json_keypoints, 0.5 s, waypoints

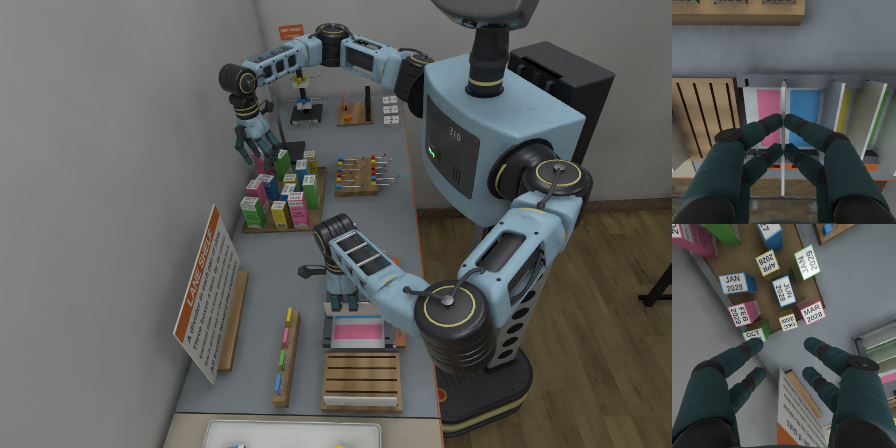R 480 -335 1056, 0 0 -100, -68 73 0, 41, tips 19 -29 131, 19 29 131, -19 29 131, -19 -29 131. L 394 84 899, 0 1 -100, -37 -93 -1, 0, tips 19 6 130, 19 -7 131, -19 -7 130, -19 6 130. Base. Camera 490 596 1656, -14 -70 -70, -95 30 -12
{"right": {"points": [479.8, -334.9, 1176.0, 500.8, -357.5, 1056.0, 459.1, -312.4, 1056.0], "thumb": [18.6, -29.0, 131.4], "index": [18.6, 28.6, 130.9], "middle": [-18.6, 28.7, 130.9], "ring": [-18.6, -28.6, 130.9]}, "left": {"points": [394.4, 82.8, 1019.5, 390.7, 74.4, 899.4, 398.0, 93.0, 899.6], "thumb": [18.5, 5.9, 130.0], "index": [18.6, -7.5, 130.6], "middle": [-18.6, -7.5, 130.2], "ring": [-18.6, 6.0, 130.0]}, "base": [0.0, 0.0, 0.000]}

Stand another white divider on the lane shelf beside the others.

{"right": {"points": [479.7, -334.7, 1176.1, 500.8, -357.5, 1056.1, 458.8, -312.0, 1056.0], "thumb": [18.6, -29.3, 131.4], "index": [18.6, 29.2, 131.5], "middle": [-18.6, 29.2, 131.5], "ring": [-18.6, -29.2, 131.6]}, "left": {"points": [394.1, 82.6, 1013.2, 390.5, 73.5, 893.1, 397.9, 92.3, 893.2], "thumb": [18.5, -16.9, 115.8], "index": [18.6, 27.9, 104.9], "middle": [-18.6, 25.9, 105.7], "ring": [-18.6, -27.7, 105.4]}, "base": [0.1, 0.1, 0.000]}
